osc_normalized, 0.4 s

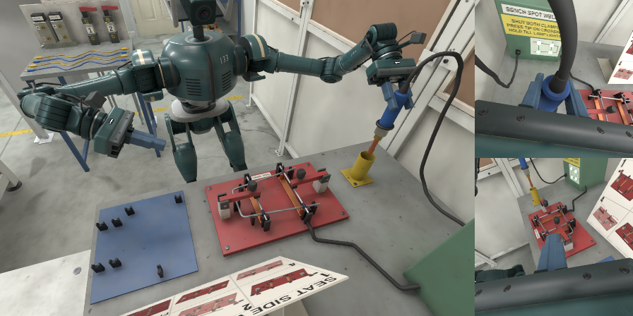R 489 -234 267, 34 85 -41, 93 -37 0, 0. L 607 367 298, 82 -22 -53, -26 -96 -1, 33. Base. Camera 940 -232 635, -65 28 -70, 39 92 0

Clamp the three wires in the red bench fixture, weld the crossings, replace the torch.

[0.000, 0.000, 0.000, 0.000, 0.000, 0.000, 1.00, -0.004, -0.004, -0.113, 0.006, -0.006, -0.003, 1.00, 0.000, 0.000, 0.000]
